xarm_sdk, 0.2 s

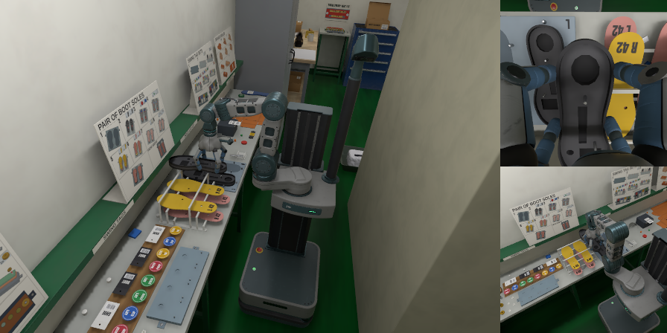R 129 -416 1019, 1 0 -100, 73 -68 1, 94, tips 0 -57 157, 62 0 158, 0 56 158, -61 0 158. Base. Camera 1297 12 1855, -81 -16 -56, -23 97 5
arm.set_servo_cartesian([129.0, -415.9, 1019.0, 179.7, -0.4, 47.2])
arm.set_gripper_position(499)
arm.move_thumb(0.0, -57.1, 157.1)
arm.move_index(61.7, 0.0, 157.7)
arm.move_middle(0.0, 56.1, 157.8)
arm.move_ring(-61.4, 0.0, 157.9)
base.move(0.0, 0.0, 0.0)

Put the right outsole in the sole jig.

arm.set_servo_cartesian([66.2, -412.7, 1017.7, 179.9, -0.1, 47.0])
arm.set_gripper_position(421)
arm.move_thumb(0.0, -50.1, 156.6)
arm.move_index(45.1, -1.0, 155.9)
arm.move_middle(2.0, 43.6, 156.6)
arm.move_ring(-45.7, -1.0, 156.8)
